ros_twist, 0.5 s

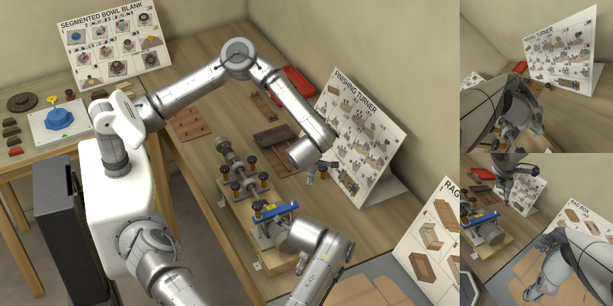R 477 -264 247, -22 12 -97, 89 43 -14, 89, tips 10 -2 134, 25 104 136, 6 104 135, -12 104 131. L 594 63 201, 2 4 -100, -37 -93 -5, 6, tips 17 -35 123, 18 -66 124, 7 -48 70, -11 -46 62. Base. Camera 127 -1173 1492, 14 73 -66, 96 -26 -9

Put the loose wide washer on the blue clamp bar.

right_twist: {linear: {x: 0.000, y: 0.000, z: 0.000}, angular: {x: 0.00, y: 0.00, z: 0.00}}
right_gripper: {position: 0.089}
right_thumb: {thumb_x: 0.000, thumb_y: 0.000, thumb_z: 0.000}
right_index: {index_x: 0.000, index_y: 0.000, index_z: 0.000}
right_middle: {middle_x: 0.000, middle_y: 0.000, middle_z: 0.000}
right_ring: {ring_x: 0.000, ring_y: 0.000, ring_z: 0.000}
left_twist: {linear: {x: -0.137, y: -0.082, z: -0.014}, angular: {x: 0.00, y: 0.00, z: 0.00}}
left_gripper: {position: 0.000}
left_thumb: {thumb_x: 0.000, thumb_y: 0.000, thumb_z: 0.000}
left_index: {index_x: 0.000, index_y: 0.000, index_z: 0.000}
left_middle: {middle_x: 0.000, middle_y: 0.000, middle_z: 0.000}
left_ring: {ring_x: 0.000, ring_y: 0.000, ring_z: 0.000}
cmd_vel: {linear: {x: 0.000, y: 0.000}, angular: {z: 0.000}}
